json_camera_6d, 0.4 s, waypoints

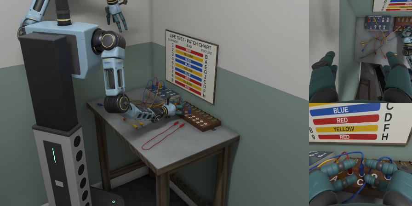R 154 8 1801, 73 -26 64, 68 32 -66, 16, tips 19 -17 108, 19 16 108, -19 15 107, -19 -15 108. L -214 -446 1767, 10 75 66, 59 48 -64, 112, tips 19 66 131, 19 -66 131, -19 -66 131, -19 66 131. Base. Camera 853, -2 -90 -43
{"right": {"position": [0.154, 0.008, 1.801], "rotation": [0.033, -0.914, -0.405, 0.685, 0.316, -0.656], "gripper": 0.016, "thumb": [0.019, -0.017, 0.108], "index": [0.019, 0.016, 0.108], "middle": [-0.019, 0.015, 0.107], "ring": [-0.019, -0.015, 0.108]}, "left": {"position": [-0.214, -0.446, 1.767], "rotation": [0.798, -0.457, 0.393, 0.594, 0.482, -0.644], "gripper": 0.112, "thumb": [0.019, 0.066, 0.131], "index": [0.019, -0.066, 0.131], "middle": [-0.019, -0.066, 0.131], "ring": [-0.019, 0.066, 0.131]}, "base": [0.000, 0.000, 0.000]}

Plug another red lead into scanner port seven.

{"right": {"position": [0.078, -0.057, 1.755], "rotation": [0.291, -0.894, -0.340, 0.834, 0.411, -0.368], "gripper": 0.032, "thumb": [0.019, -0.024, 0.109], "index": [0.019, 0.024, 0.109], "middle": [-0.019, 0.024, 0.109], "ring": [-0.019, -0.023, 0.109]}, "left": {"position": [-0.216, -0.446, 1.765], "rotation": [0.797, -0.459, 0.392, 0.594, 0.483, -0.644], "gripper": 0.112, "thumb": [0.019, 0.066, 0.131], "index": [0.019, -0.066, 0.131], "middle": [-0.019, -0.066, 0.131], "ring": [-0.019, 0.066, 0.131]}, "base": [0.000, 0.000, 0.000]}
